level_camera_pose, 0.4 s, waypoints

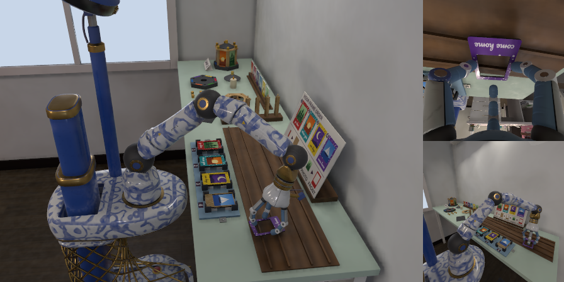R 168 853 894, -31 95 -9, -21 -16 -96, 61, tips 0 -41 147, 34 24 146, -28 16 145. Base. Camera 895, 0 52 85, 100 0 0
R542713473469595491479484404061t500500500i500500500m500500500 B500500500

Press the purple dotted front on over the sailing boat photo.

R539706476473595482509484402046t500507499i493492498
